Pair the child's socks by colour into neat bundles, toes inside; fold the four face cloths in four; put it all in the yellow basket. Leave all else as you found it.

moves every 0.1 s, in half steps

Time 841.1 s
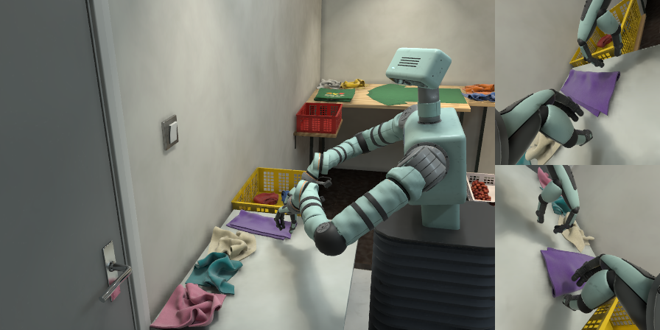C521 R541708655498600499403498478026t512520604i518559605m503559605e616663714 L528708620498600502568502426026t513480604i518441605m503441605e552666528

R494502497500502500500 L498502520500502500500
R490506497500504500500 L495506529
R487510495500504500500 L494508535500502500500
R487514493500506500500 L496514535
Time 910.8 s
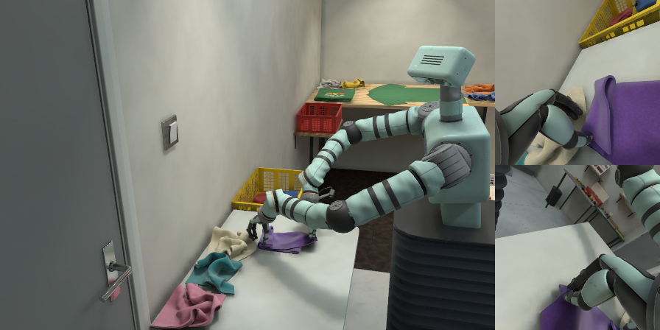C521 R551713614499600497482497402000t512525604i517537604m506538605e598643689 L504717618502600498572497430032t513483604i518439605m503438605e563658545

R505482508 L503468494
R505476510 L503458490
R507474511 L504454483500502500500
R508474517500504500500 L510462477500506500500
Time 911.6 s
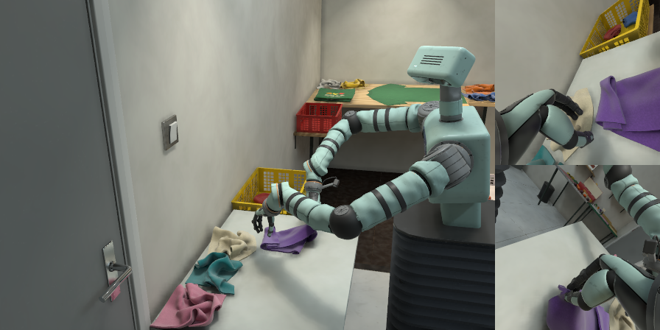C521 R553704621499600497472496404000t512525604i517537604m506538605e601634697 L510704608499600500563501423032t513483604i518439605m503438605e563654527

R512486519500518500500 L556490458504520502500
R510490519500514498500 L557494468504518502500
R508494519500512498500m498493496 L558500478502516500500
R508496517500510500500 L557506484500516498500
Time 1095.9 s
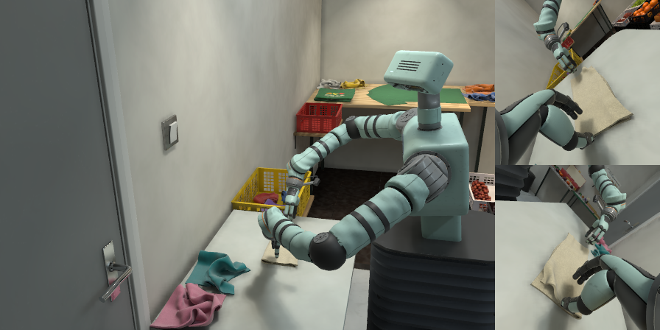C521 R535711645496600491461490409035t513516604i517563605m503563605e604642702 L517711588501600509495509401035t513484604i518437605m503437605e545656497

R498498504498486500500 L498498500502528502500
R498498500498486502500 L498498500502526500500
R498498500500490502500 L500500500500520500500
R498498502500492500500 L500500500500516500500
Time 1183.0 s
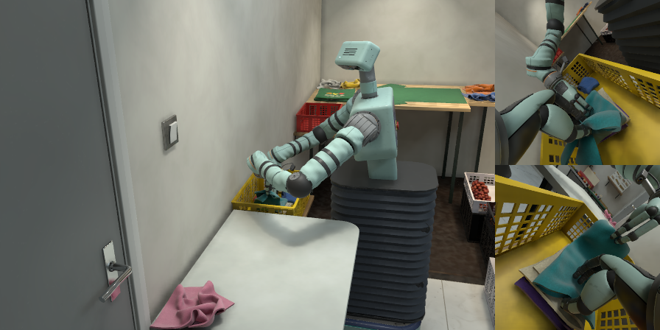C521 R524736740499600497471497404038t513514604i518565605m503564605e586683808 L516714713501600503471503404004t513474605i518458606m504457604e541669627

R503496506
hold
hold
hold
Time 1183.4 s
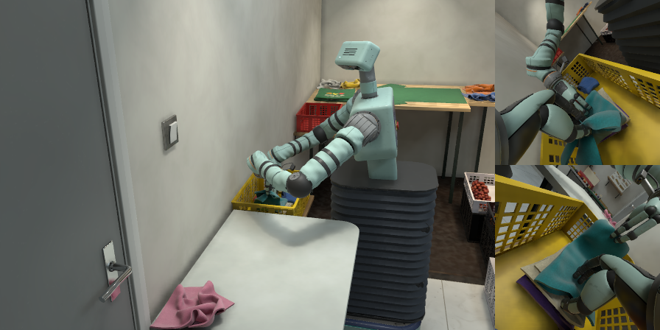C521 R524736741499600497471497404037t513514604i518565605m503564605e586682809 L516714713501600503471503404004t513474605i518458606m504457604e541669627

R505490508
R508480515
R510472519
R508466523
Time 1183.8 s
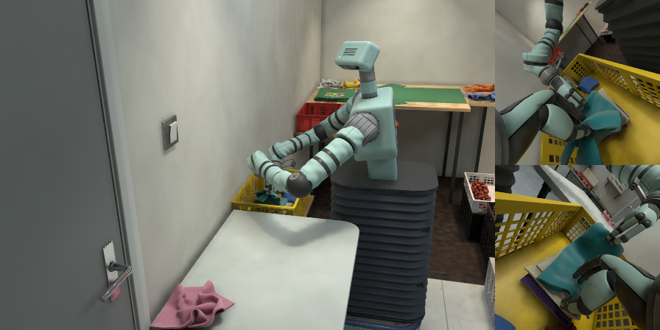C521 R526731744499600497471496404037t512514604i518565605m503564605e587681812 L516714713501600503471503404004t513474605i518458606m504457604e541669627

R509458525
R508454523
R508450521
R508448519
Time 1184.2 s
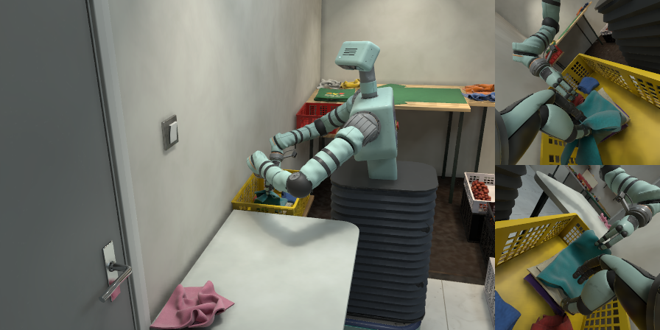C521 R527721749498600497471496404037t512514604i518565605m503564605e588676819 L516714713501600503471503404004t513474605i518458606m504457604e541669627

R506452515
R505456512
R503462508
R502470504
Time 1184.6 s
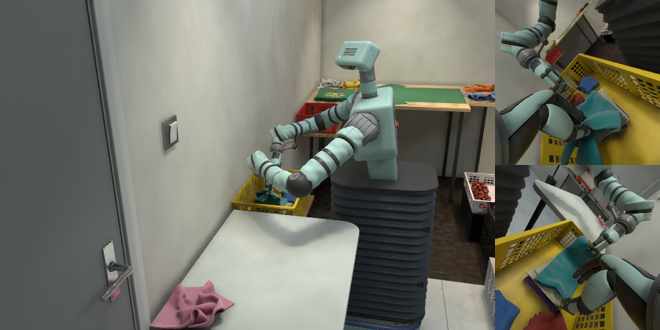C521 R528713751499600497471497404037t512514604i518565605m503564605e588671823 L516714713501600503471503404004t513474605i518458606m504457604e541669627

R502482502
hold
hold
R505494510 L503498510
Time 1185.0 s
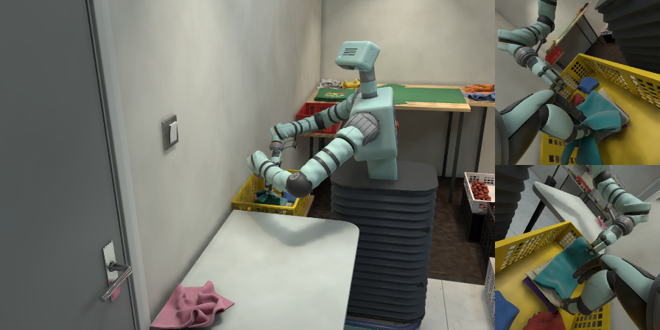C521 R528711752499600497471497404037t512514604i518565605m503564605e588670824 L516714713501600503471503404004t513474605i518458606m504457604e541669627

R510490519 L506500519
R513488527e518500516 L509502527
R516486533 L510504533
R518484536 L510508537
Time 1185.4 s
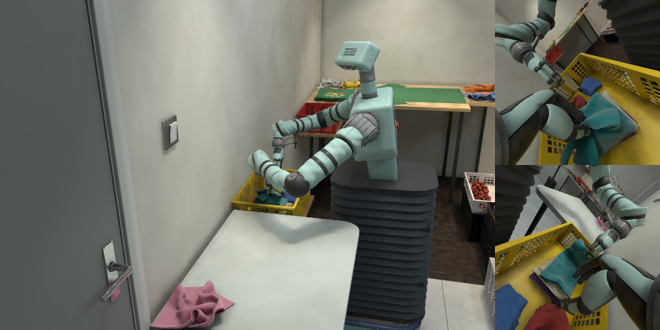C521 R531709758499600497471496404037t512514604i518565605m503564605e591669828 L518716720501600503471503404004t513474605i518458606m504457604e540671631

R518482536 L510512539
R516482533 L510518539
R515484531 L512524539
R515486527 L512528535
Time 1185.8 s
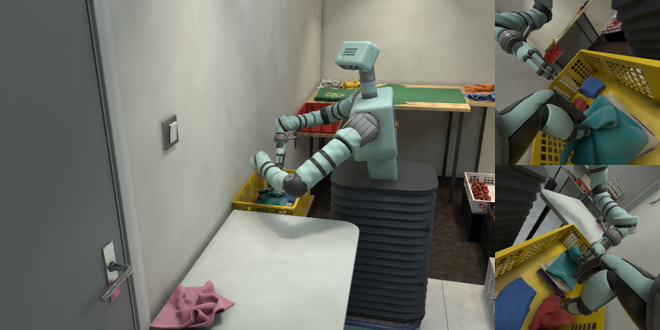C521 R534706766499600497471496404037t512514604i518565605m503564605e596666833 L520721729501600503471503404004t513474605i518458606m504457604e539675639

R515486525 L512530533
R512486523 L512530533
R512486521 L513530531
R512488517 L513530525
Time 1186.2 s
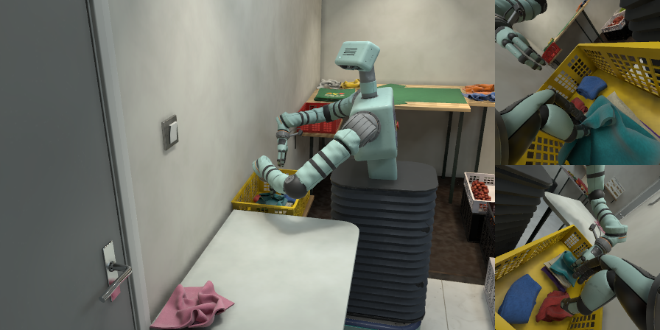C521 R536703771499600497471496404037t512514604i518565605m503564605e600663837 L522728736502600503471503404004t513474605i518458606m504457604e540679646

R509492511 L512526521
R505494510 L510520517
R505494506 L507514511
L505506506
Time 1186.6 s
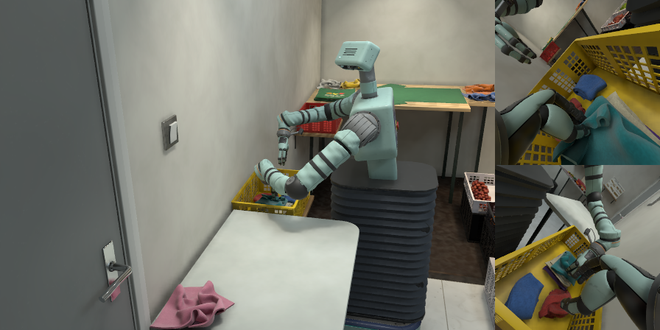C521 R537703772499600497471496404037t512514604i518565605m503564605e602662838 L524733739501600503471503404004t513474605i518458606m504457604e542682650

R502496500
L502498500
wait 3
R502498498
hold
R502498498
hold
hold
Li498514494
L502496502t501484494i499505497m499499499
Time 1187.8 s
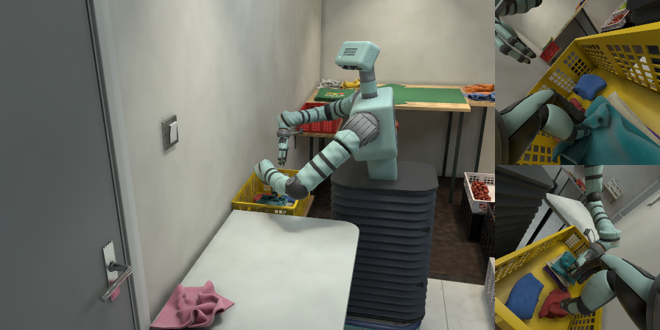C521 R537703772499600497471496404037t512514604i518565605m503564605e602662838 L524733740501600503471503404004t513474605i518457606m504457604e542682650

Lt500501498i500486501m499485501
L502496502t500514499i501478500m499478501
L502496502t500517500i500479499m500481501
L502496502t500515500i500485498m500487500
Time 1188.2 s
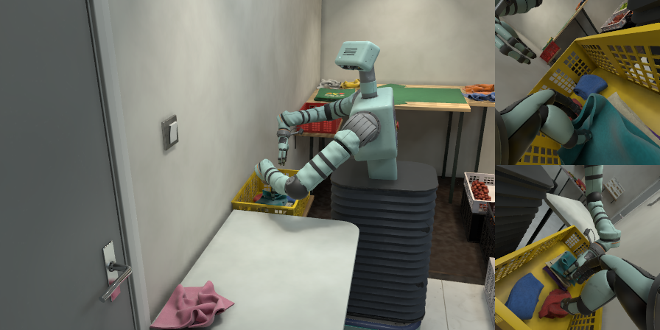C521 R537703772499600497471496404037t512514604i518565605m503564605e602662838 L524733740501600503471503404033t512483604i518438606m503438606e542682651

L502496502t500506500i500494499m500494500
L502496502m500498500
L502496502
L504496502
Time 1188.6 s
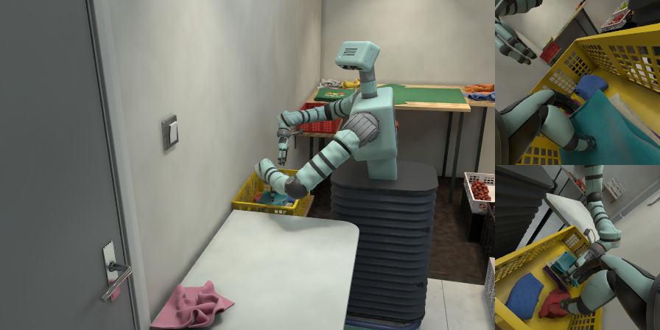C521 R537703772499600497471496404037t512514604i518565605m503564605e602662838 L524733741501600503471503404045t512490604i518432605m503432606e542682651

L504498502
L502498502
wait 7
L502496498
hold
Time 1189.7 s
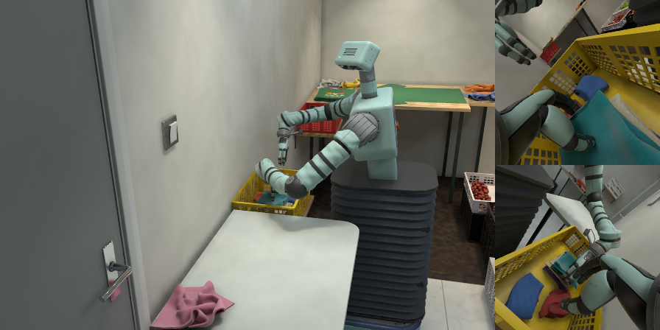C521 R537703772499600497471496404037t512514604i518565605m503564605e602662838 L524733741501600503471503404045t512489604i518432605m503432606e542682652

hold
L503496508
L508496517
L510492523
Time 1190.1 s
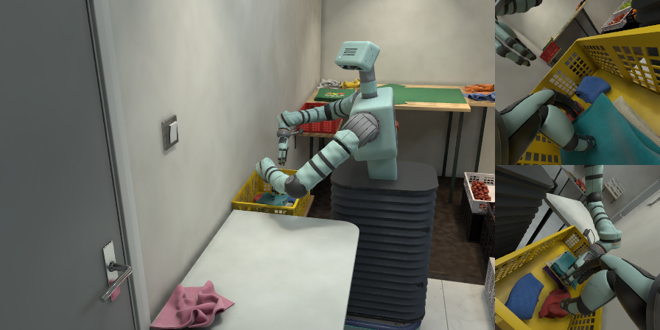C521 R537703772499600497471496404037t512514604i518565605m503564605e602662838 L525733744501600503471503404045t512489604i518432605m503432606e541682653

L509486525
L508480519
L505474510
L502468504
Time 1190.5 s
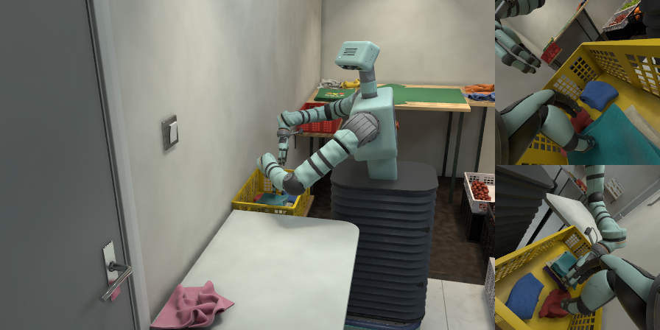C521 R537703773499600497471496404037t512514604i518565605m503564605e602662838 L526728748501600503471503404045t512489604i518432605m503432606e540681656

L502464502
L502466500
L502472500
L502482500
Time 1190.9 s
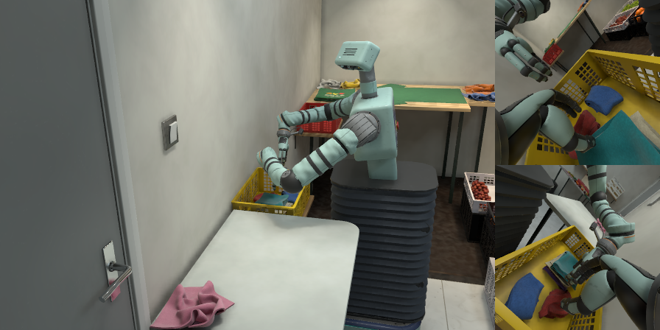C521 R537703772499600497471496404037t512514604i518565605m503564605e602662838 L526722748501600503471503404045t512489604i518432605m503432606e538678656

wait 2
L502498498
R502496498 L502494496
R502490498500504500500 L499480490500498500500
R500484498500510500500 L496466480500494500500
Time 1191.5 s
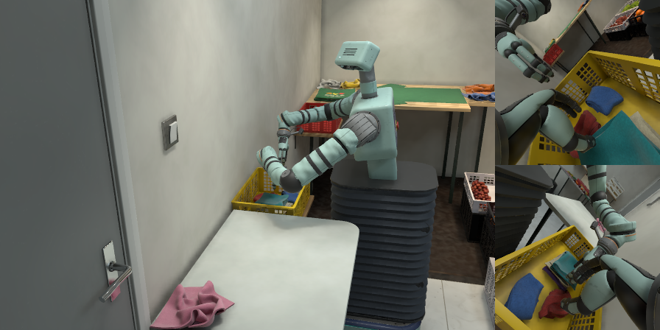C521 R537702772499600496470496405037t512514604i518565605m503564605e602662838 L526720747501600503471503404045t512489604i518432605m503432606e537677655

R500480498500516500500 L495452470500492500500
R500478498500518500500 L492442463500492500500e492478465
R500476496500520500500 L489440457500488500500
R500476496500524500500 L487442451500482498500
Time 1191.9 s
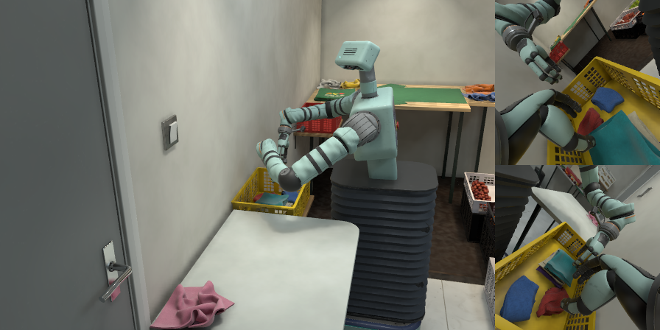C521 R537698772499600497457496410037t512514604i518565605m503564605e603659840 L524709740500600503479503402045t512489604i518432605m503432606e535672646

R498478496500526500500 L486448447500476498500
R497480494500526500500 L486452447500472500500
R497482492500526500500 L486458445500470500500
R497482492500526500500 L488462443500470498500
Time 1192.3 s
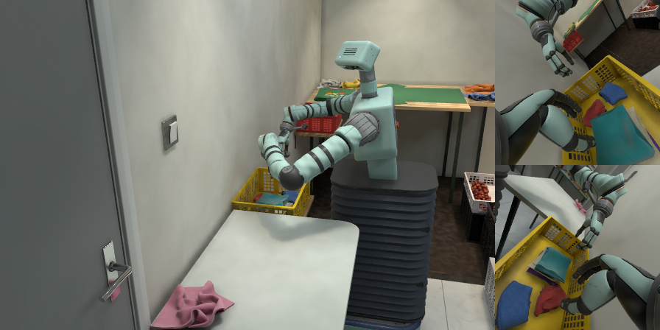C521 R536694771498600497440497420037t512514604i518565605m503564605e603657841 L520698728500600504500504400045t512489604i518432605m503432606e536665633

R497484492500526502500 L488468445500470498500
R497486492500526502500 L488474447500470500500
R497488494500526500500 L489478449500470500500
R499490494500528500500 L489482451498472500500
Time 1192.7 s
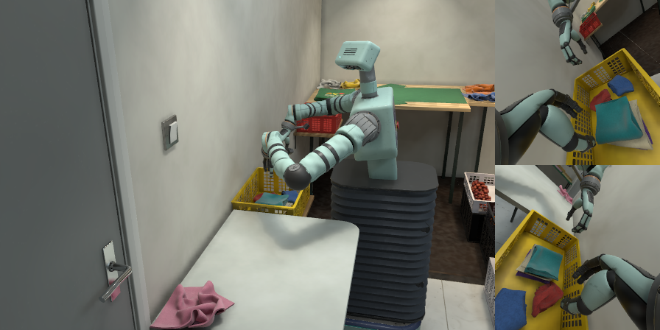C521 R535691770497600498425496434037t512514604i518565605m503564605e602656841 L517693716499600504524504403045t512489604i518432605m503432606e540659621

R499490492500528500500 L489484451498472500500
R499490492500526500500 L491486453500470500500
R499492494500524500500 L492488459500472500500e521490470
R499494494500522500500 L492490463500476500500
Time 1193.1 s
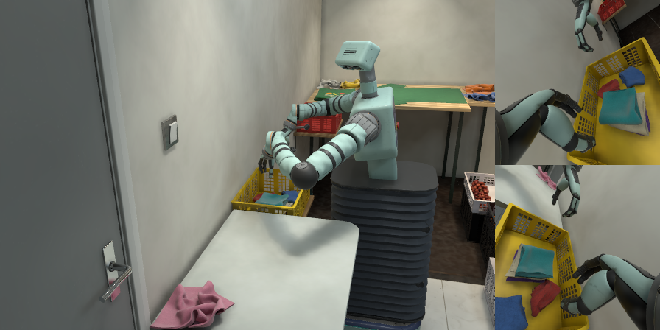C521 R534690768497600498413497451037t512514604i518565605m503564605e600656840 L515690706498600504544504411045t512489604i518432605m503432606e544655613

R500496496500518502500 L495494470500480500500
R500496498500514502500 L498496480500486498500
L499498490498492500500
hold
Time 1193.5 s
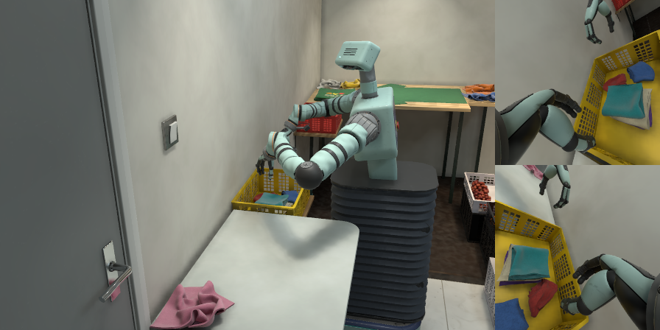C521 R534689768496600498408496461037t512514604i518565605m503564605e599657839 L513689701498600503555504416045t512489604i518432605m503432606e547653609

L502496500500500500500
hold
hold
L502498500
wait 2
R504498500 L502498502
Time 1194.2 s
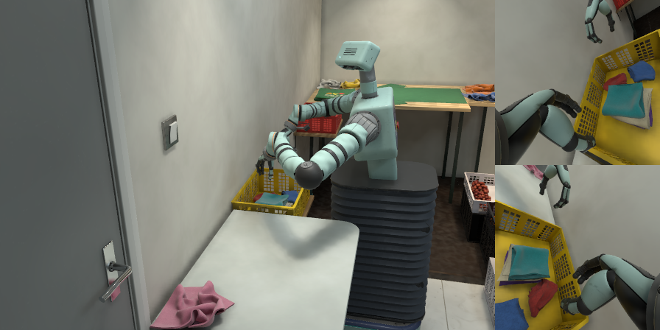C521 R534690768496600498408496461037t512514604i518565605m503564605e599657839 L513689701498600503555504416045t512489604i518432605m503432606e547653609

hold
hold
hold
B497501500
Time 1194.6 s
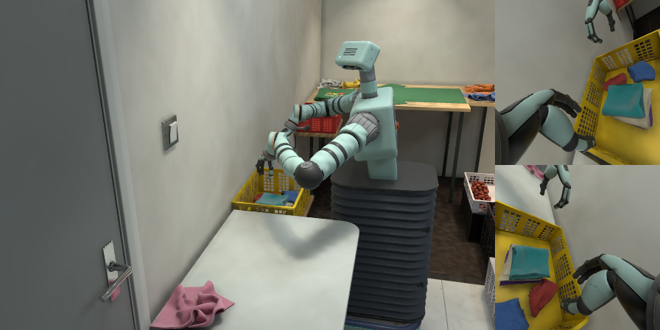C521 R534690768496600498408496461037t512514604i518565605m503564605e599657839 L513690701498600503555504416045t512489604i518432605m503432606e547653609

B486503500
B472505500
B459507500
B450509500
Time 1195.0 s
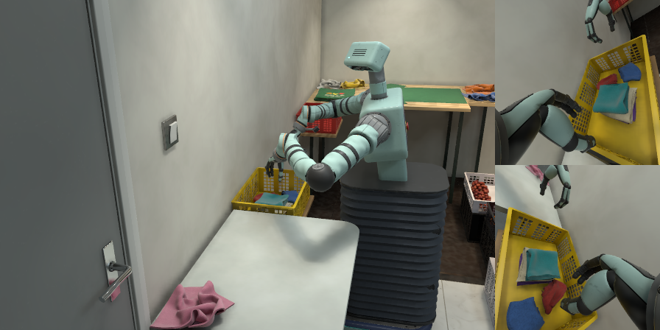C521 R547690761496600498408496461037t512514604i518565605m503564605e609656834 L526690694498600503554503416045t512489604i518432605m503432606e558653604

R508494497 B445510500
B445510500
B450509500
R494500503500500498500 B458507500
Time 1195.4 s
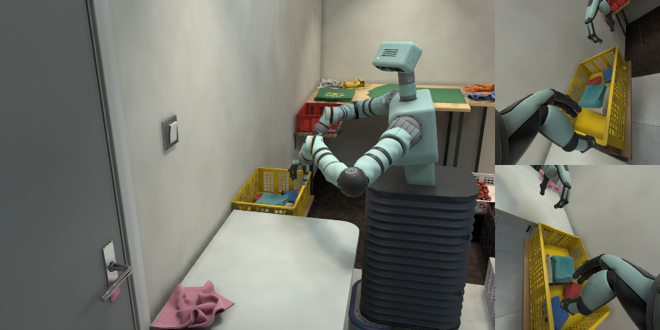C521 R569689750496600499408496460037t512514604i518565605m503564605e631657822 L548689683498600503555504416045t512489604i518432605m503432606e579653593

B470505500
B484503500
B495503500
B500507500
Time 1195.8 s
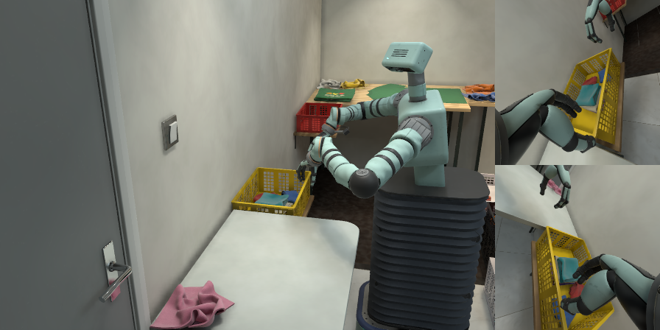C521 R574690747497600498408496461037t512514604i518565605m503564605e638657818 L553690680498600503555504416045t512489604i518432605m503432606e586654589

B501512500
B501519500
L507494491 B501525500
B500531500
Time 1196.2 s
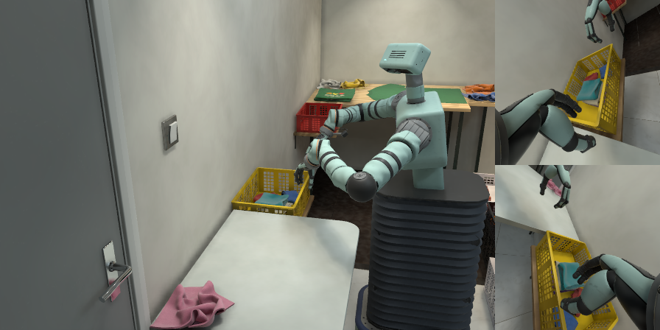C521 R571689738497600498408496461037t512514604i518565605m503564605e635656811 L550689671498600503554504416045t512489604i518432605m503432606e584653581

B500537500
B500542500
B500547500
B500552500
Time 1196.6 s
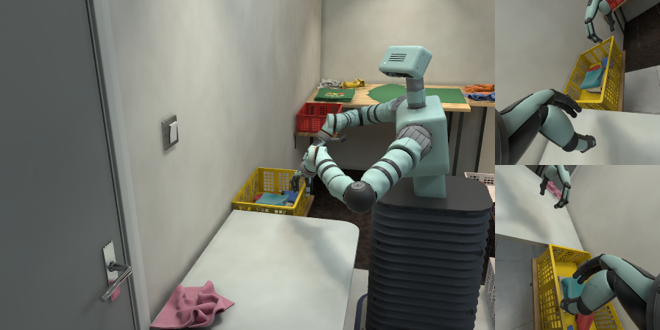C521 R565690720497600498408496461037t512514604i518565605m503564605e630656793 L544690653498600503554503416045t512489604i518432605m503432606e579653564

B500556500
B500559500
B500562500
B500566500
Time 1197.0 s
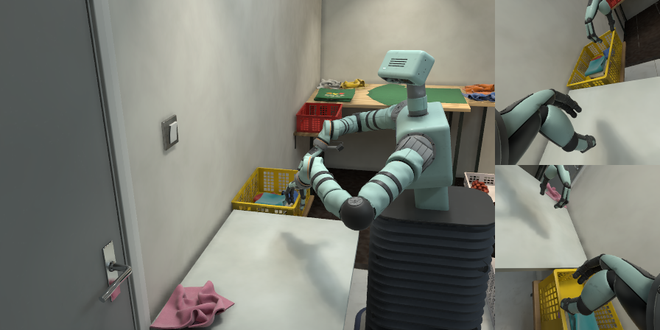C521 R557690694497600498408496461037t512514604i518565605m503564605e623656768 L537690627498600503554504416045t512489604i518432605m503432606e571653538

B500568500
B500569500
R502498498 B500570501
B500571501
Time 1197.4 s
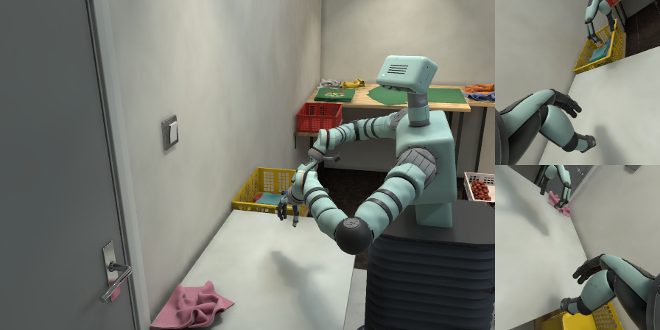C521 R548690663497600498408496460037t512514604i518565605m503564605e614656738 L528690596498600503555504416045t512489604i518432605m503432606e562653509

B501571500
B501571500
B500569500
B500567500
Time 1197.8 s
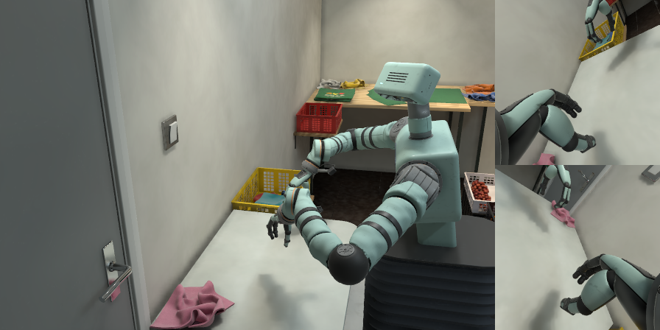C521 R539690633497600499408497460037t512514604i518565605m503564605e605657708 L518690566498600503555504416045t512489604i518432605m503432606e553653478

B500565500
B500562500
B500558500
B500555500
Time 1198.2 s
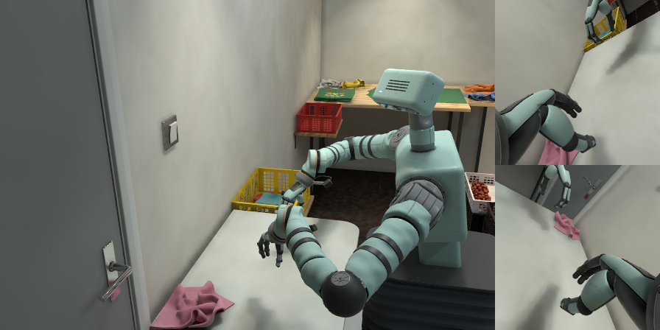C521 R531690607497600499408497460037t512514604i518565605m503564605e597656681 L511690540498600503555504416045t512489604i518432605m503432606e545653452

B500551500
B500545500
B500540501
B500536501
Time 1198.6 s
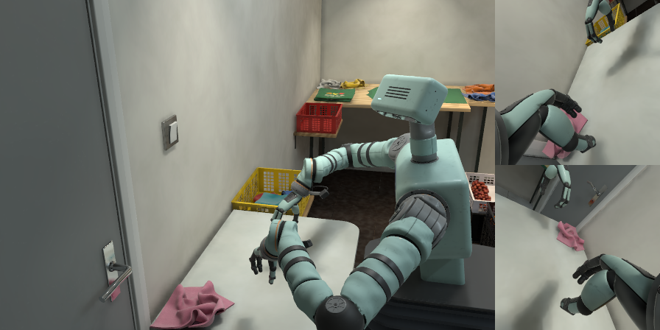C521 R526690588497600499408497460037t512514604i518565605m503564605e591656661 L505690521498600503555504416045t512489604i518432605m503432606e539653432

B500530500
B500523500
B500517500
B500511500
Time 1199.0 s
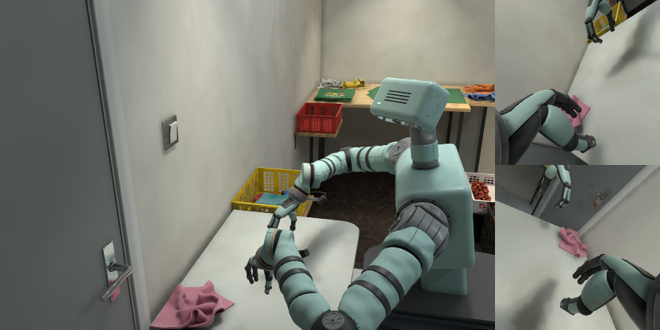C521 R523690578497600499408497460037t512514604i518565605m503564605e588656650 L502690511498600503555504416045t512489604i518432605m503432606e536654421

B500505500
hold
hold
hold
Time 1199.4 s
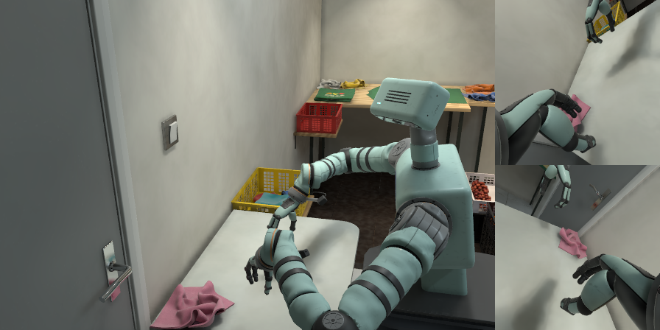C521 R523690578497600498408496460037t512514604i518565605m503564605e587656649 L502690511498600503555504416045t512489604i518432605m503432606e536653420

hold
R491500489500502500500
R480502478
R469506471502504498500
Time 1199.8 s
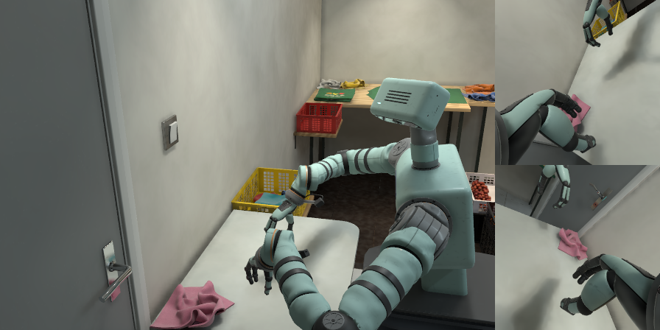C521 R519691575497600499408497461037t512514604i518565605m503564605e584658647 L502690511498600503555504416045t512489604i518432605m503432606e536653420

R462508466502506498500
R457512458502506498500
R455516453502506498500
R453518453502506498500
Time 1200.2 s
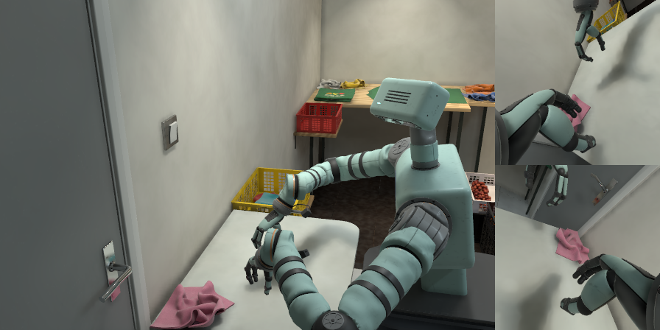C521 R509695565501600500406501466037t512514604i518565605m503564605e572661637 L502690511498600503555504416045t512489604i518432605m503432606e536653420

R453520455500506498500
R455522456500508498500
R455524458502508498500
R455526458502506498500
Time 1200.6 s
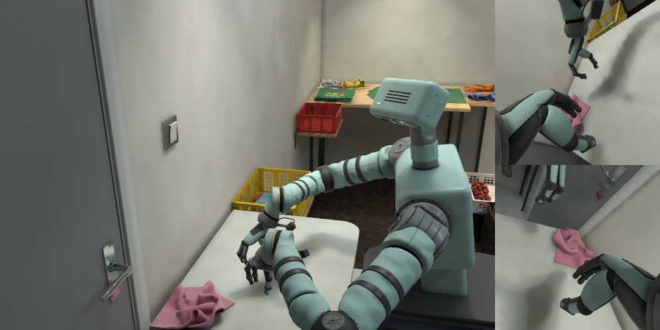C521 R498700556504600501404504471037t512514604i518565605m503564605e563663624 L502690511498600503555504416045t512489604i518432605m503432606e536653420

R455528456502506500500
R455530454500508500500
R455532453500508498500
R457538456500508498500
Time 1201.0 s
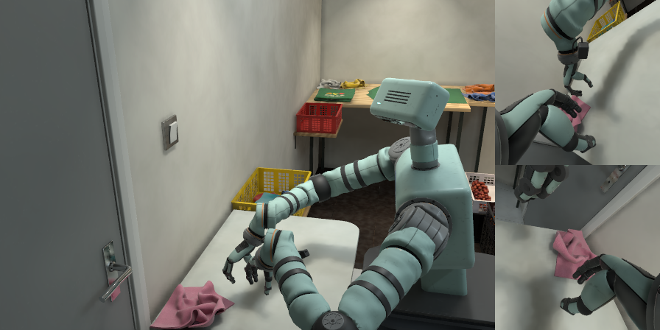C521 R488708545507600502403507476037t512514604i518565605m503564605e556665609 L502690511498600503555504416045t512489604i518432605m503432606e536653420

R462540464500508500500
R471542477500506500500
R483540488500504500500
R492536497
